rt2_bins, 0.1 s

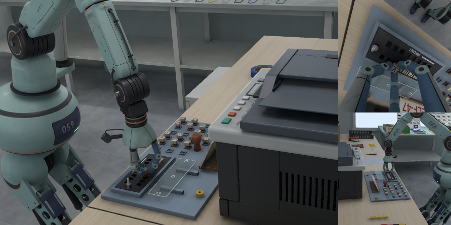R 443 -164 58, 0 3 -100, 0 100 3, 16, tips 0 -14 147, 14 8 147, -15 8 147. Base. Camera 1126 -1231 811, -44 80 -42, 89 44 -9

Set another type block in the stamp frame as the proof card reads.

0 128 128 128 128 128 128 254 128 128 128 128 128 128 128 128 128 128 128 128
